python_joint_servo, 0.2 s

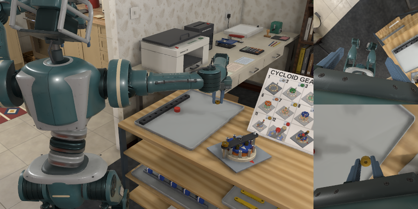R joints 34 92 -40 77 -87 85 -16, 345 -634 86, -1 0 -100, 3 -100 0, 26. L joints 137 19 -96 93 -45 97 -106, 351 27 372, 0 0 -100, 0 -100 0, 110. Torso joints 358. Base. Camera -986 -373 780, 88 2 -47, 2 -100 -1
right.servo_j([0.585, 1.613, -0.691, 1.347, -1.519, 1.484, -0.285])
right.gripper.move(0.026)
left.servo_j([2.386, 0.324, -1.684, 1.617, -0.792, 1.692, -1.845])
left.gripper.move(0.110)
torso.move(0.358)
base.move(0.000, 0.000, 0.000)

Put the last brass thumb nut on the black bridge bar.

right.servo_j([0.540, 1.833, -0.864, 1.394, -1.287, 1.324, -0.698])
right.gripper.move(0.000)
